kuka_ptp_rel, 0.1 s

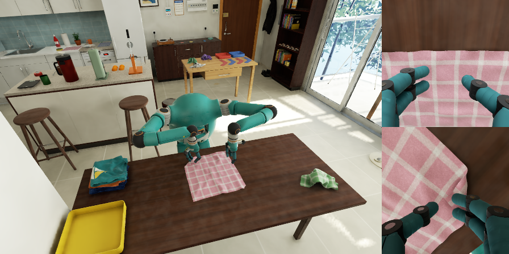R joints 119 59 -71 127 99 -91 -129, 390 -83 48, 0 -1 -100, -72 -69 1, 18, tips 0 -18 145, 12 17 146, -12 17 146. L joints 125 70 -77 116 -76 89 73, 459 148 73, -1 1 -100, 100 -2 -1, 45, tips 0 32 145, 12 -30 147, -12 -30 147. Torso joints 312. Base. Camera 1296 -240 959, -81 14 -58, 20 98 -5

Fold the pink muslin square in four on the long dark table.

R: PTP_REL {A1 -0.87, A2 -0.42, A3 -0.61, A4 0.15, A5 -1.31, A6 0.52, A7 0.29}
L: PTP_REL {A1 -0.44, A2 -0.42, A3 -0.18, A4 -1.12, A5 -0.52, A6 -0.16, A7 -0.83}
L: GRIP(45.5)
